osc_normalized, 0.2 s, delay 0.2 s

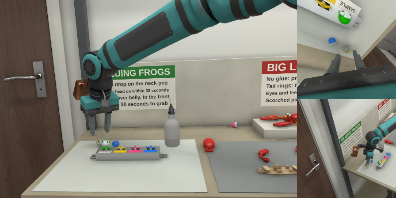R 638 410 860, 26 7 -96, -30 96 -1, 39. Camera -199 451 1122, 95 -24 -20, -25 -97 -5

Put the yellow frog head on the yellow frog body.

[0.002, 0.002, -0.001, 0.000, 0.000, 0.000, 0.29]
